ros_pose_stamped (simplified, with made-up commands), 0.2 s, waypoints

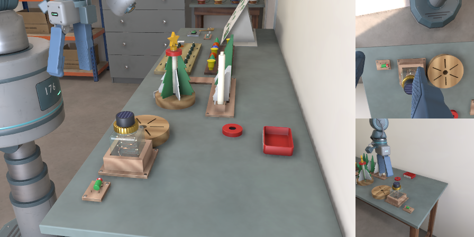R 390 -239 251, -1 -1 -100, 37 93 -1, 74. Base. Camera 721 -983 500, -13 88 -45, 99 14 -3
pose: {position: {x: 0.3904, y: -0.2394, z: 0.2507}, orientation: {x: -0.188, y: -0.982, z: 0.005, w: 0.004}}
gripper: {position: 0.0740}
base: {forward: 0.0000, left: 0.0000, turn_left: 0.000}

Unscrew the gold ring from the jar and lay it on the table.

pose: {position: {x: 0.4019, y: -0.2470, z: 0.2412}, orientation: {x: -0.376, y: -0.926, z: 0.010, w: 0.000}}
base: {forward: 0.0000, left: 0.0001, turn_left: 0.000}
